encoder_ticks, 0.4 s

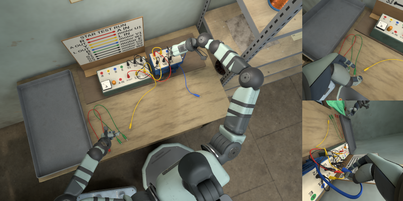R joints 139 45 7 81 -15 -42 -108, 588 -334 1115, 45 2 -89, 17 98 10, 1, tips 16 29 104, 14 49 106, 6 38 52, -9 36 47. L joints 130 49 38 128 37 2 43, 428 150 1012, -7 -75 -66, -56 -52 65, 18, tips 13 -18 104, 12 -61 106, 5 -36 62, -8 -34 55. Torso joints 814. Base. Camera 210 71 2268, 20 -13 -97, -58 -82 0
3627,2565,2133,2973,1878,1566,824,1,16,29,104,14,49,106,6,38,52,-9,36,47,3524,2603,2477,3503,2471,2074,2533,18,13,-18,104,12,-61,106,5,-36,62,-8,-34,55,814,0,0,2048

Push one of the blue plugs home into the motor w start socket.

3382,2571,2233,2725,1746,1543,723,0,15,44,99,16,35,100,6,37,53,-9,36,47,3525,2603,2476,3504,2472,2074,2533,18,13,-18,104,12,-61,106,5,-36,63,-8,-34,55,814,0,0,2048
